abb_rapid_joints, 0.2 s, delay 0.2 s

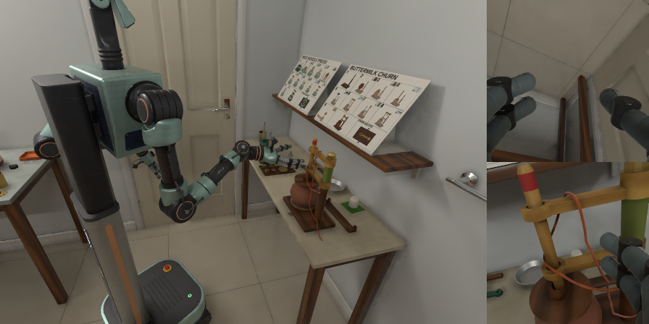R joints -5 5 118 -49 -51 147, 557 -393 294, 79 -59 -17, -61 -78 -12, 108, tips 0 -88 139, 12 36 152, -12 37 152. L joints -51 10 136 6 -63 -87, 242 249 61, 37 -4 -93, 9 100 -1, 54, tips 0 36 146, 12 -35 146, -12 -35 147. Torso joints 770. Base. Camera -237 -863 758, 63 61 -48, 71 -71 3
T_ROB_R: MoveAbsJ [-5.5,5.0,118.5,-48.9,-50.5,146.7], vmax, fine, tool0;
T_ROB_R: g_MoveTo 107.7;
T_ROB_R: Set_thumb [0.0,-88.3,138.5];
T_ROB_R: Set_index [11.5,35.8,151.8];
T_ROB_R: Set_middle [-11.5,37.3,151.9];
T_ROB_L: MoveAbsJ [-50.7,10.3,136.0,6.0,-63.0,-87.4], vmax, fine, tool0;
T_ROB_L: g_MoveTo 54.0;
T_ROB_L: Set_thumb [0.0,36.1,145.7];
T_ROB_L: Set_index [11.5,-34.8,146.3];
T_ROB_L: Set_middle [-11.5,-35.3,146.9];
Set_torso [769.7];
Set_base [0.0,0.0,0.0];

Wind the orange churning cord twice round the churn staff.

T_ROB_R: g_MoveTo 95.3;
T_ROB_R: Set_thumb [0.0,-88.3,138.4];
T_ROB_R: Set_index [11.5,23.3,146.8];
T_ROB_R: Set_middle [-11.5,23.6,146.9];
T_ROB_L: Set_thumb [0.0,36.0,145.8];
T_ROB_L: Set_index [11.5,-35.1,146.3];
T_ROB_L: Set_middle [-11.5,-35.2,147.0];
Set_base [0.2,0.1,0.0];
